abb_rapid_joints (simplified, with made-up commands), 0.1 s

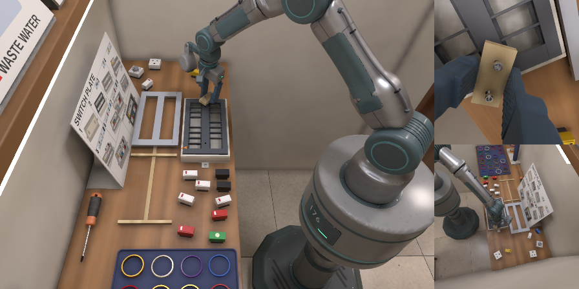R joints 66 46 89 0 40 88, 293 -581 923, 3 -9 -100, 45 -89 9, 31. Torso joints 226. Base. Camera 666 271 1731, -29 -58 -76, -91 42 4
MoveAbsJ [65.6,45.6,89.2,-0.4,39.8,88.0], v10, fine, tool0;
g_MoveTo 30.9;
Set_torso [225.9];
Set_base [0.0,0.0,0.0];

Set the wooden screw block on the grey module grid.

MoveAbsJ [62.4,42.9,94.9,2.0,37.5,73.9], v300, fine, tool0;
g_MoveTo 25.7;
